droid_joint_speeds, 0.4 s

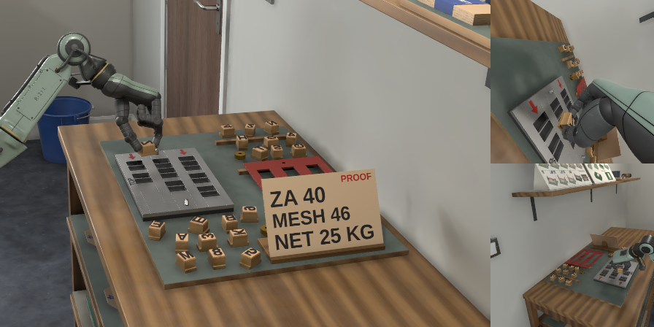R joints -8 -5 141 -30 -96 -15, 471 -67 92, 2 -51 -86, 100 -3 4, 13, tips 20 33 148, 21 77 149, 8 54 75, -13 52 68. Torso joints 628. Base. Camera -223 -1646 819, 47 78 -41, 87 -50 5

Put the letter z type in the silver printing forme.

[-0.39, 0.03, -0.09, -0.47, -0.26, 0.47, 1.00, -0.002, 0.001, 0.000, -0.001, -0.001, 0.000, 0.000, 0.000, 0.000, 0.000, 0.000, 0.000, 0.000, 0.000, 0.000, 0.000]
